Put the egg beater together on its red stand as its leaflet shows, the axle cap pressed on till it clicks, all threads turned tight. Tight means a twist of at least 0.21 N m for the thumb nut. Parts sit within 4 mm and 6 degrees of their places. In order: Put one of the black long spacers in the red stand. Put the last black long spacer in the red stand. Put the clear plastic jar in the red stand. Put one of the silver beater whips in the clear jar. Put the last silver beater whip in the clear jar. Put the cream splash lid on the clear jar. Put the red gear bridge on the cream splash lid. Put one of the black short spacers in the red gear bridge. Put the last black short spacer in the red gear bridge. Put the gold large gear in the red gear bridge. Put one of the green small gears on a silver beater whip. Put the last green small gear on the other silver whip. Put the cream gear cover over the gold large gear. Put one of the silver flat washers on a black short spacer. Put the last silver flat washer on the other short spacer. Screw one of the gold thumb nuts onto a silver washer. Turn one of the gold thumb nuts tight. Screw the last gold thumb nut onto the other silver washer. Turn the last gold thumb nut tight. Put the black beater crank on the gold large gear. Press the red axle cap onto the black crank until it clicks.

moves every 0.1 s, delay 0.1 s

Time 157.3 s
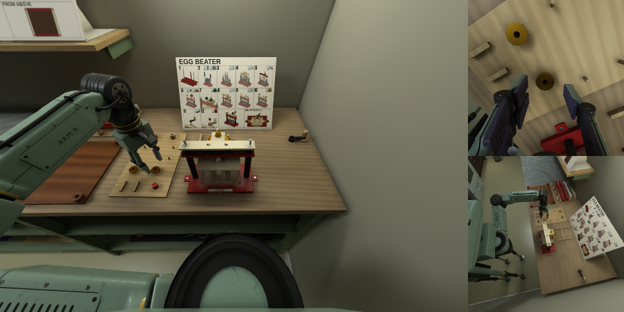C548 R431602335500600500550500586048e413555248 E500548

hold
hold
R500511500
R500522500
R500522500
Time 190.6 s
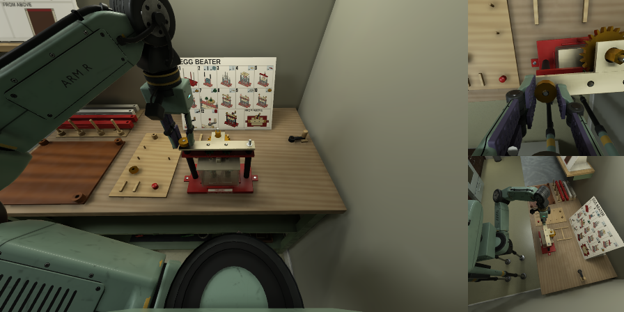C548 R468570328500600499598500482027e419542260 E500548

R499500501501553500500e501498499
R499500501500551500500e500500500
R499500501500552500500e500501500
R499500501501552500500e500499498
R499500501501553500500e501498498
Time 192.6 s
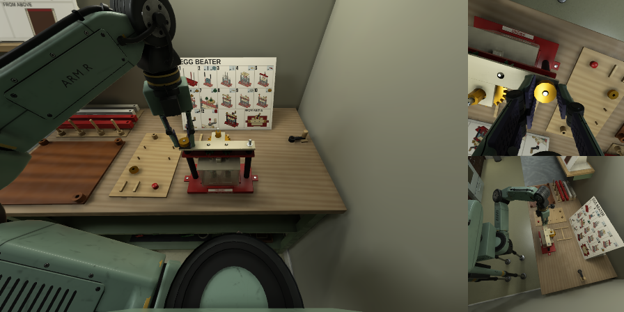C548 R468570328500600500403500478028e419542260 E500548

R500500499500552499500e496512507
R500500499500533499500
R500500500500513500500e499502500
hold
hold
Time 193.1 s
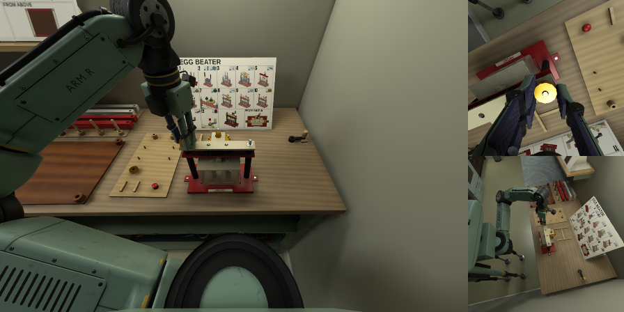C548 R468570328500600500410500544028e418546262 E500548

R501500500500493500517
R501500500500483500500
R500500500500469500500e505483487
R500500500500458500500
R500500500500453500500e503491493
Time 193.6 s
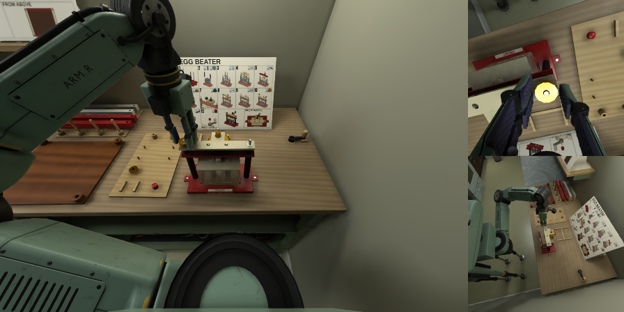C548 R468570328500600500402500521040e419542260 E500548

R500500500500452500500e499502500
R499500501500452500500e499501499
R500500500500452500500e500500499
R500500500500451500500e499502500
R500500500500453500500e500500500
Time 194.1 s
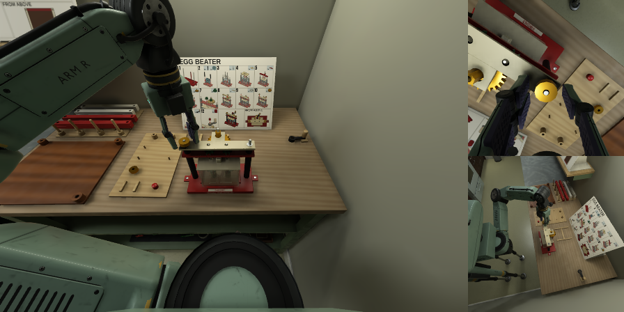C548 R468570328500600500423500436045e420539258 E500548

R500500500500453500500e500499499
R500500499500453500500e500500500
R500500500500452500500e500500500
R500498500500456500500e501499500
R500490500500472500500e501500504
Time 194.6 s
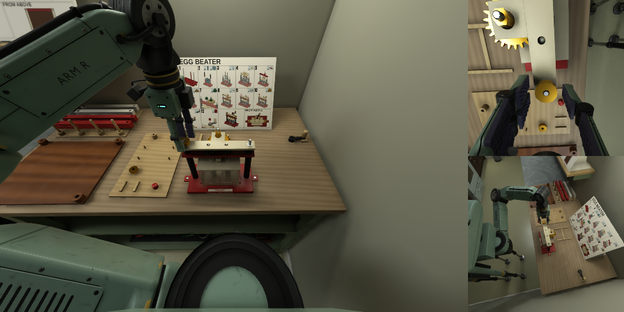C548 R468570328500600500501500400045e420539258 E500548

R499482500500490500504e502497505
R493483498500496500500e501497500
R485490496500495500500e497505497
R475501497500490500500
R468511500500485500500
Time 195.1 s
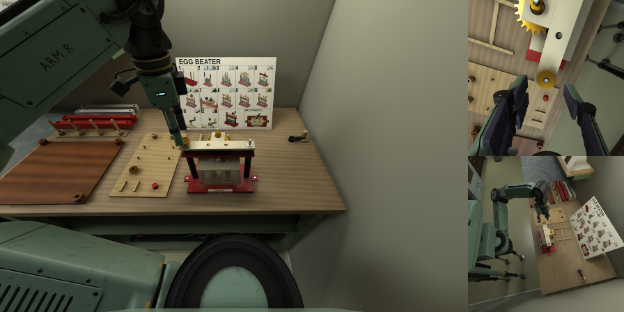C548 R465563327500600500529500404049e420539258 E500548

R465517503500482500500e498502480
R466519505500482500500e499500482
R467521507500483501500e498503488
R467523509500482501500e497507492
R467523509500482500500e497508494
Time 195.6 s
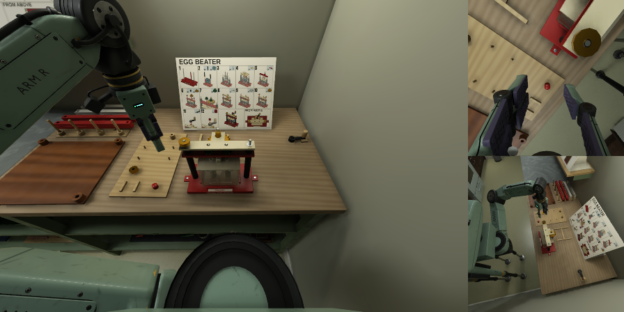C548 R447572329500600500557500418049e418542250 E500548

R469523508500482500500
R469523507500482501500
R469524506500482501500
R469525506501482501500e497508496
R469525505501483501500e498506496
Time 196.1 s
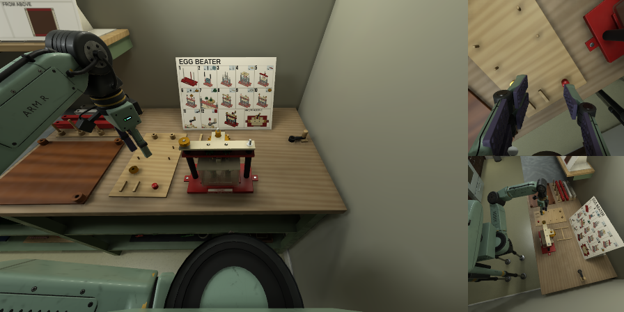C548 R430585333500600499582499442049e416548248 E500548

R469525504501483501500
R470526502500483500500
R475525501500486500500
R480522500501490501500
R489514500
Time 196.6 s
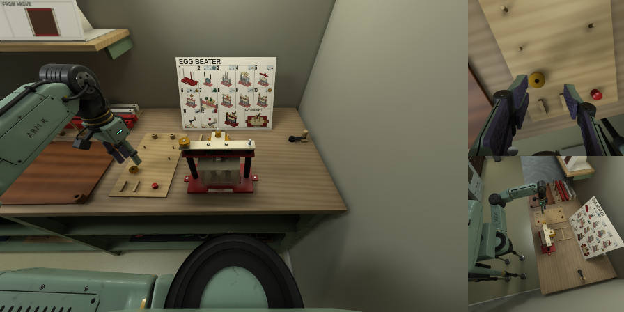C548 R414598335501600499595499470049e414553247 E500548

R496505500500499500500
hold
hold
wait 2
R501499500
hold
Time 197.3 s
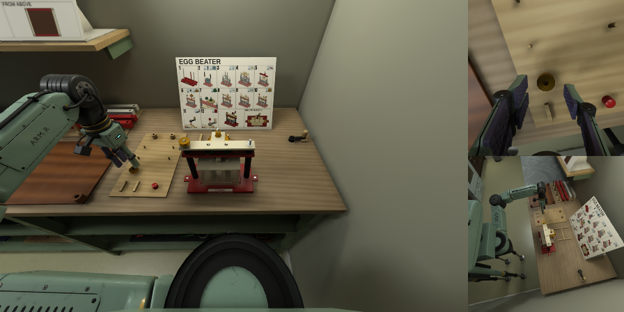C548 R411602335500600500596500474049e413555246 E500548

hold
hold
R500511499e499503498
R500521499e498508498
R500521500e498509498
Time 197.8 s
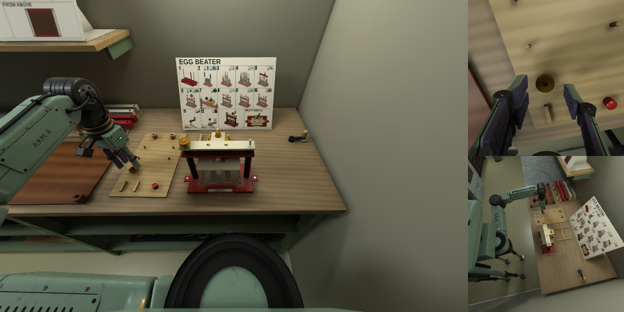C548 R411605335500600500596500473049e413556246 E500548

R500515500e499506498
R500507500
hold
R500500500
R500500500500500500467
hold
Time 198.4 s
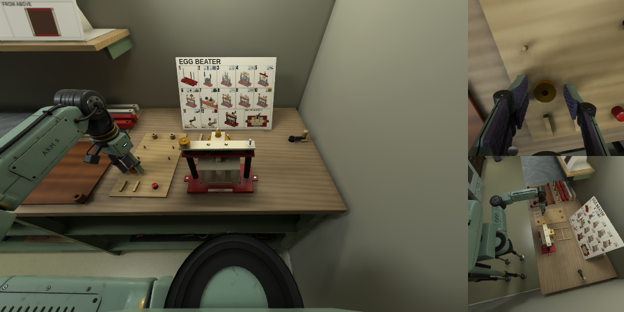C548 R411610335500600500596500473049e413558245 E500548

hold
hold
hold
hold
hold
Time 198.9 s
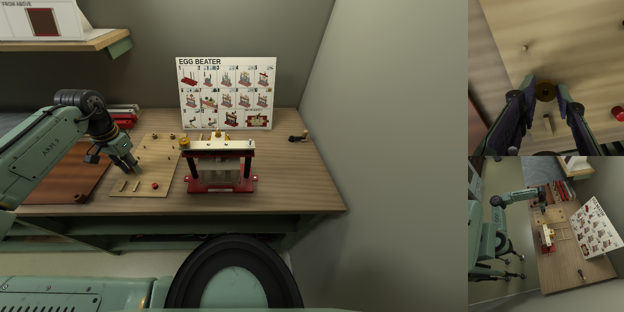C548 R411610335500600500596500473028e413558245 E500548

hold
hold
hold
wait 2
R500495500
R501489500500499500500
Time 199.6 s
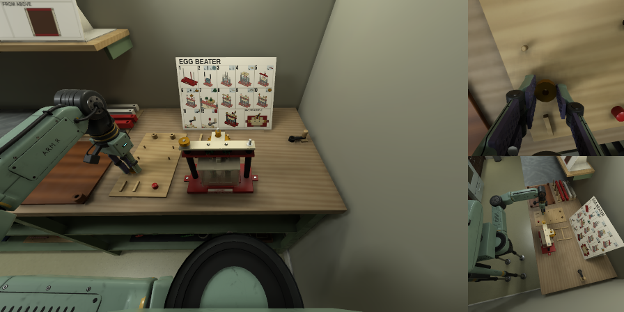C548 R411610335500600500596500473027e413558245 E500548

R509477502500496500500
R520466505500492500500
R532462508500488501500e507473510
R540464510500485500500e509471513
R545467510500483499500e510473515
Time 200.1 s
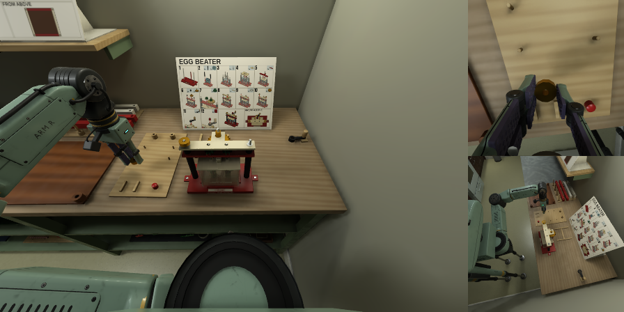C548 R419597337499600500599501485027e415551248 E500548

R546470510500483499500e509479517
R548470510500483500500e507487522
R548472508499483499500e504496526
R548473507499483499500e505496527
R548472507500483499500e508492527
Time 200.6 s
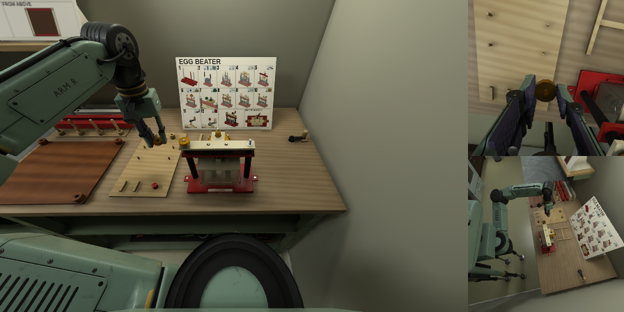C548 R444580342499600500599501516027e419541258 E500548

R550472506500483500500e511489527
R549473503500483500500e512489526
R549473500500483499500e513489525
R548473496500483499500e514490525
R547475489500483499500e514489520
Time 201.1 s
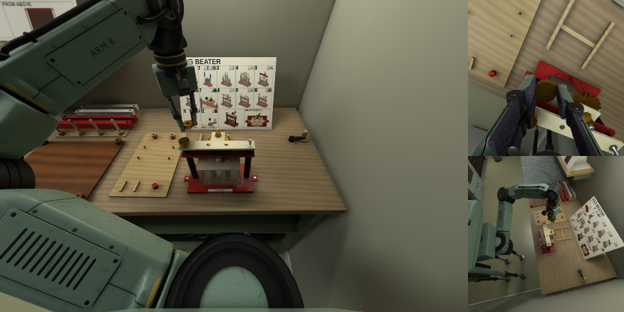C548 R471565344500600500589500546027e425535272 E500548

R547479482500483500500e512490516
R547488474500483500500e510491511
R546498471499483499500e509489505
R546507476499483499500e510494511
R547513483499484499500e512500523
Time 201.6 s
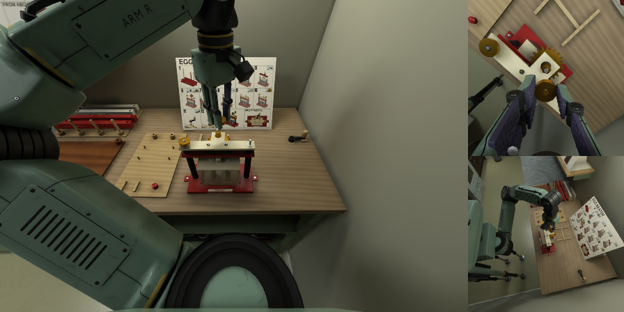C548 R496557333499600500570500572027e432529279 E500548

R538516492500490499500e510507527
R526515497e507506520
R512510499
hold
R500500500
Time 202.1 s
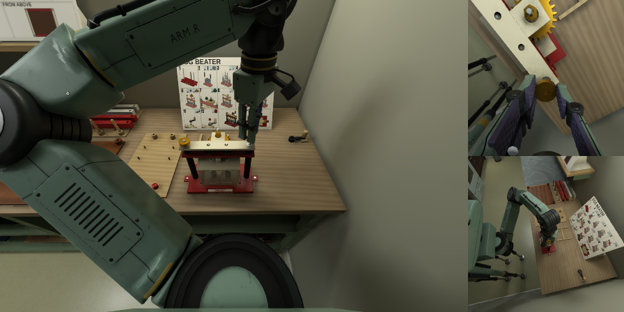C548 R513564328500600500558500582027e436530289 E500548

hold
R500500500
R500502500
R500505500
R500506500
R500506500
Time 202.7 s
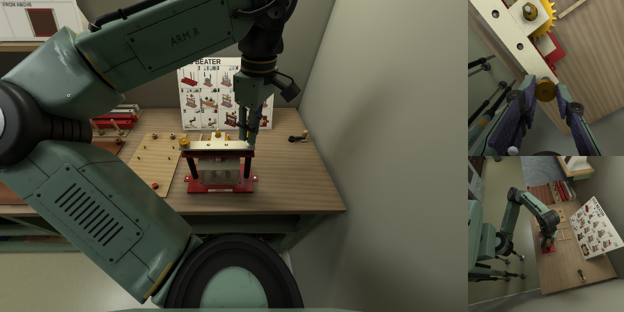C548 R513565328500600500558500582027e436531289 E500548

R500508500
R500509500
R500506500
hold
hold
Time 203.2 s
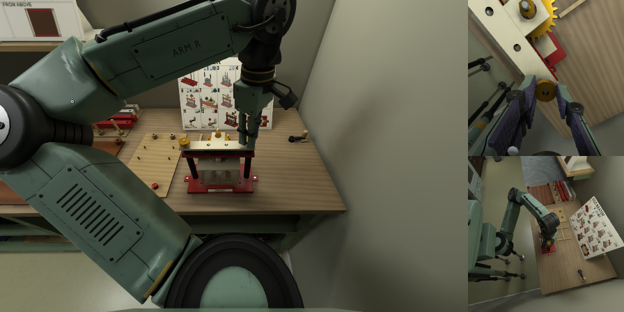C548 R513568328500600500558500582027e435532289 E500548

R500501500500507500500
R500501500500518500500
R500501500500533500500
R500501500500545500500e501526522
R500501500500552500500e501518515
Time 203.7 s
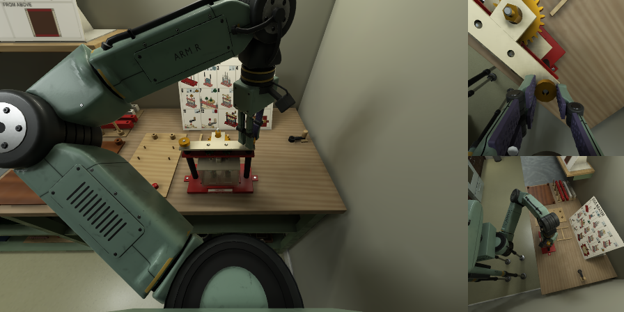C548 R513568328500600500577500564027e435537294 E500548

R500501500500552500500e501506505
R500501500500553500500e500498499
R500501500500554500500e501499500
R500501500500552500500e500503502
R500501500500553500500e500502501
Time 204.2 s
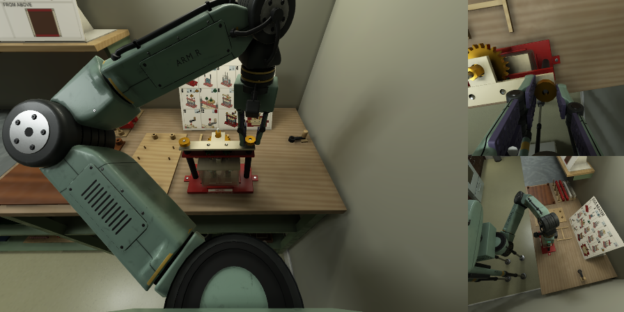C548 R513568328500600500596500472027e435541297 E500548

R500501500500553500500e500500500
R500501501500552500500e500497498
R500501501500553500500e500500500
R500501501500553500500e500503502
R500501501500552500500e500501501
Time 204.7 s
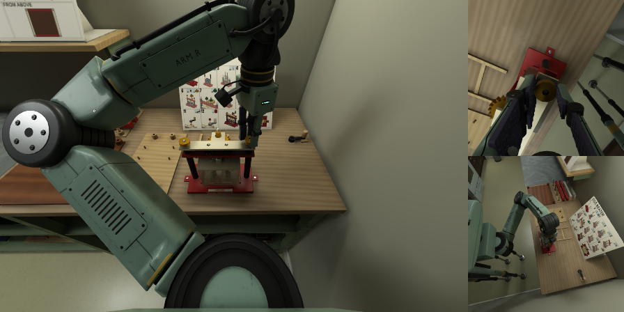C548 R513568328500600500530500405027e435541297 E500548

R501501501500553500500e500500500
R501501501500553500500e500498498
R501501501500553500500e500500500
R501501501500552500500e500502502
R501501501500552500500e500501501
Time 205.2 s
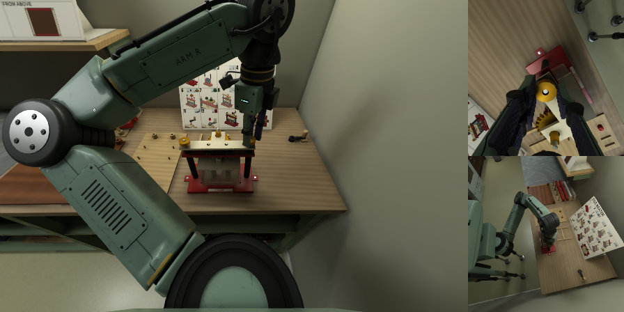C548 R513568328500600500438500422027e435541297 E500548

R501501500500552499500e500501500
R501501500500553499500e499499498
R501501500500553500500e500499500
R501501500500554500500e500502502
R501501500500552500500e500502501
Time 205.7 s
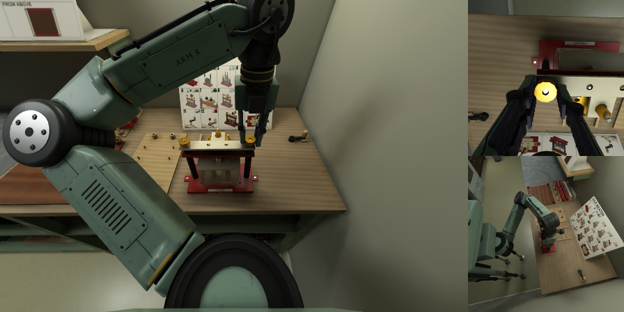C548 R513568328500600500400500508027e435541297 E500548

R501501500500552500500e501510508
R501501500500553500500e502518515
R501501500500549500500e502512510
R501501500500531500500
R501501500500512500500
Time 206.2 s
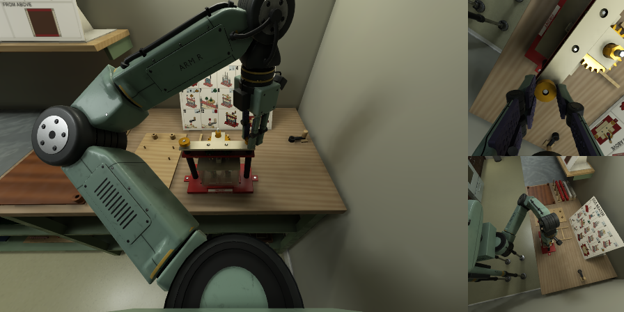C548 R513568328500600500449500586027e436546301 E500548

hold
Re499498498
hold
hold
R500501500500491500510
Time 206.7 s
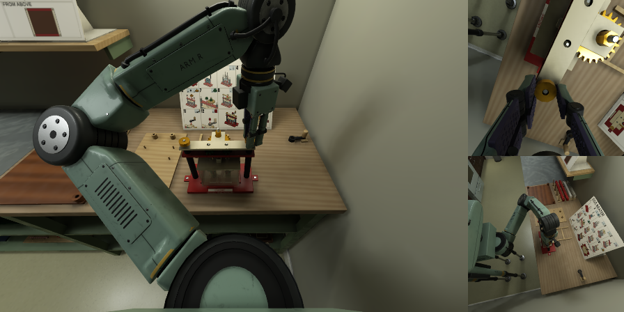C548 R513568328500600500459500591027e436546301 E500548

R500501500500481500508
R500500500500467500500e497481484
R500499500500454499500e497471475
R500499500500447499500e498468471
R499500500500446500500e500478480
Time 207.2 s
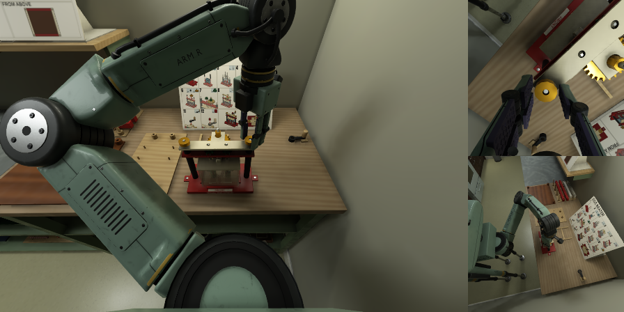C548 R513569328500600500423500563035e435538295 E500548

R499500500500446500500e500493493
R500500500500447500500e499499498
R500500500500447500500e500500500
R500499500500447500500e500500500
R500500500500446500500e499501500
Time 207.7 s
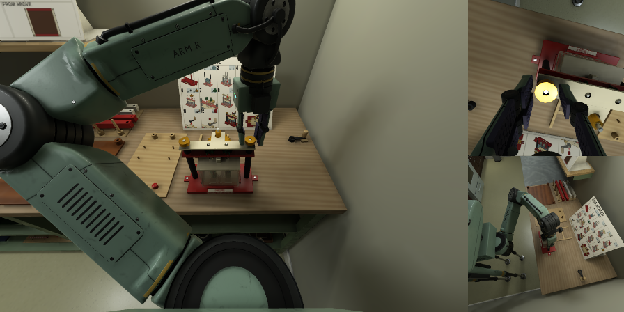C548 R513569328500600500405500469035e435533290 E500548

R500500500500447500500e499499498
R500500499500447500500e500501500
R500500499500447500500e500499499
R500500500500446500500e500500501
R500500500500445500500e500500501
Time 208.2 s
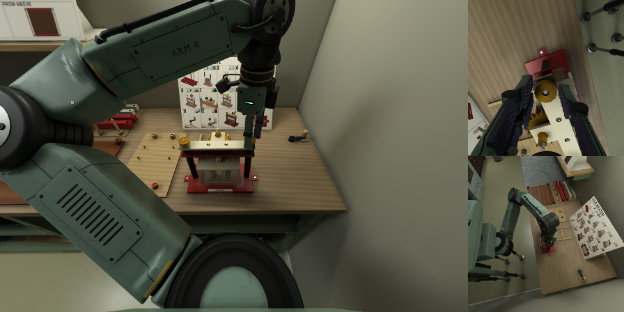C548 R513568328500600500474500403035e435533289 E500548

R500500500500447500500e500501501
R500500500500447500500e501502502
R501500500500446500500e501501502
R501500500500446500500e501497498
R500500500500446500500e501498499
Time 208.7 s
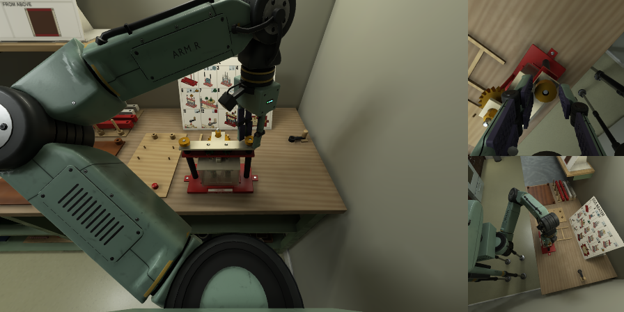C548 R513568328500600500567500426035e435533290 E500548

R500500500500446500500e500500500
R500500500500445500500e500501501
R500500500500446500500e500502502
R500500500500447500500e500501502
R500500501500447500500e500502502
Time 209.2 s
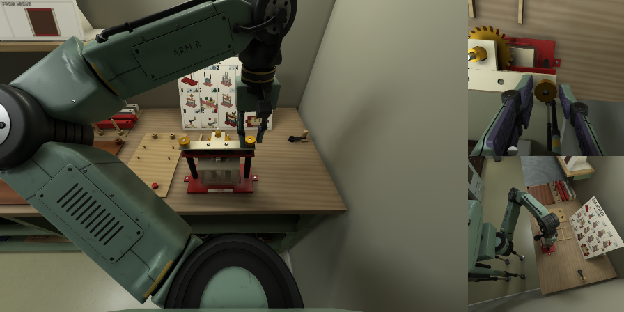C548 R513568327500600500598500518035e435533290 E500548

R500500501500447500500e500500500
R500500500500447500500e499498497
R500500500500447500500e500498498
R500500500500446500500
R500499500500446500500e502486487
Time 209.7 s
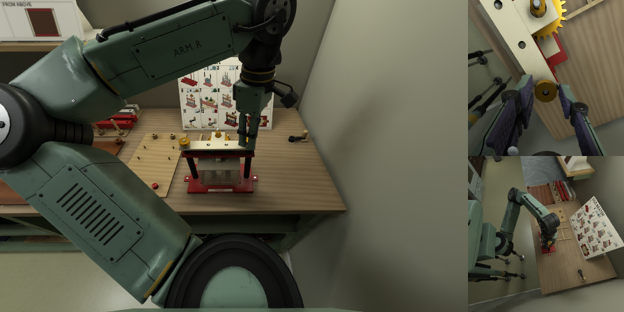C548 R513568328500600500539500592035e435532290 E500548

R500499500500450500500e502488489
R500500500500469500500
hold
hold
hold
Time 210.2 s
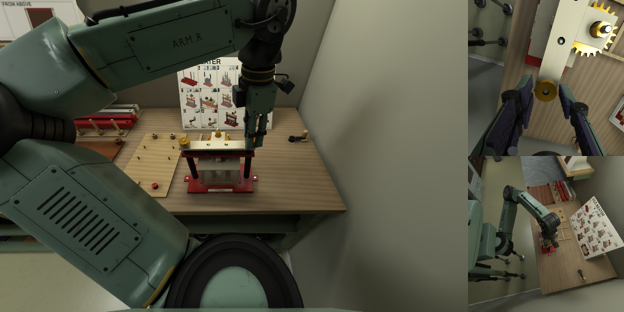C548 R513568328500600499472501596035e437526284 E500548

R500500500500508500480
R500500500500518500500
R500500500500533500500
R500501500500546500500
R500501500500552500500
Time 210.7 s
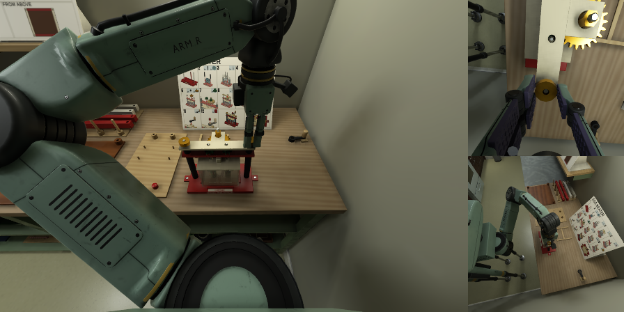C548 R513568328500600500499500600029e436531289 E500548

R500501500500554500500e500524520
R500501500500554500500e500513510
R500501500500554500500e500506505
R500501500500554500500e500501501
R500501500500554500500e499498497
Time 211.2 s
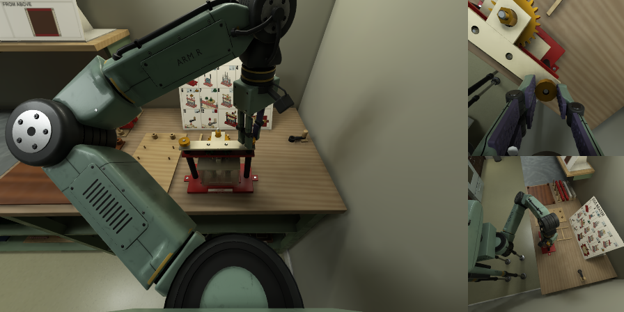C548 R513568328500600500583500556028e435541298 E500548

R500501500500554500500e500498498
R500501500500553500500e500503502
R500501500500554500500e500501501
R501501500500553500500e501499500
R501501500500553500500e500499499
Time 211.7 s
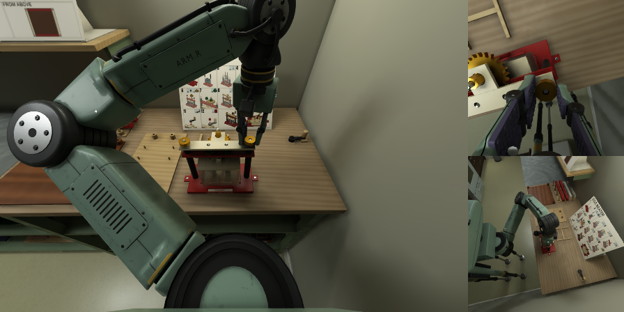C548 R513568327500600500591500460028e435542297 E500548

R500501500500553500500e500501500
R500501500500554500500e500498498
R501501500500554500500e500500500
R501501500500554500500e501502503
R501501500500555500500e500501501
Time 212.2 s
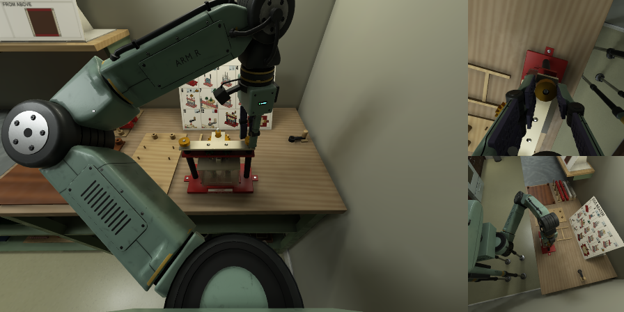C548 R513568328500600501516501401028e435541297 E500548

R501501500500555500500e500498498
R500501500500554500500e500500499
R500501500500553500500e500503502
R501501500500553500500e501500501
R501501500500555500500e501499500
